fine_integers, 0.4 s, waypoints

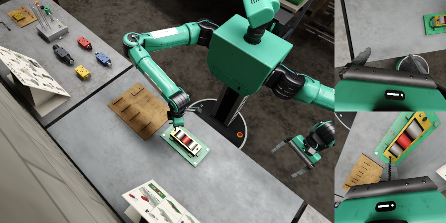R 516 -34 120, -1 0 -100, 63 77 -1, 4. L 359 439 196, 49 -15 -86, -31 -95 0, 110. Base. Camera 917 256 1084, -38 -33 -86, -69 72 2
51578,-3383,11997,-10547,-29515,118,445,35868,43922,19551,29205,-4637,8016,11000,0,0,0

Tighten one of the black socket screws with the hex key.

51541,-3401,12006,-22215,-22227,212,0,35904,43917,19564,29205,-4636,8020,11000,-5,-2,0
